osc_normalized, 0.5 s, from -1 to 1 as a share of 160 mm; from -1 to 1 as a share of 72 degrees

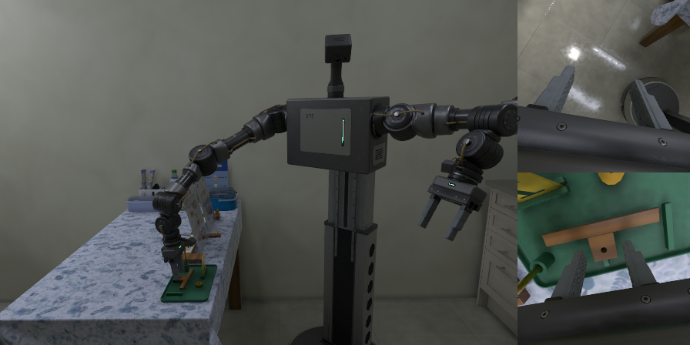R 576 -372 45, -6 9 -99, 82 57 0, 46. L 423 469 381, 43 -27 -86, -53 -85 0, 70. Base. Camera 1266 643 705, -74 -64 -23, -65 76 -3

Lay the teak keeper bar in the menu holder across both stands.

[-0.007, 0.004, -0.064, 0.000, 0.000, 0.003, 0.16, 0.000, 0.000, 0.000, 0.000, 0.000, 0.000, -0.27, 0.000, 0.000, 0.000]
